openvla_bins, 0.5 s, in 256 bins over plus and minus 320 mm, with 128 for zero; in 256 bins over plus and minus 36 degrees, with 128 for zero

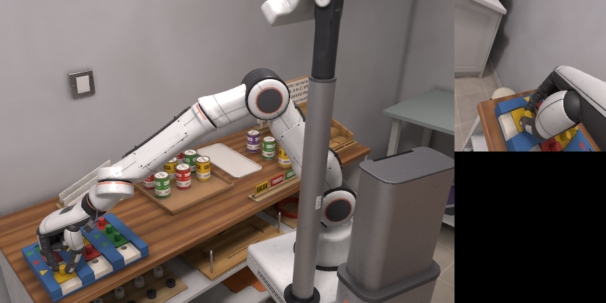R -431 298 1124, -12 91 39, -98 -16 7, 4, tips 22 47 176, 23 81 178, 9 64 90, -15 61 80, -31 59 72. Base. Camera 820, 0 -90 -44

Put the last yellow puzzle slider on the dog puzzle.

120 124 137 128 128 128 0 128 128 128 128 128 128 128 128 128 128 128 128 128 128 128 128 128 128
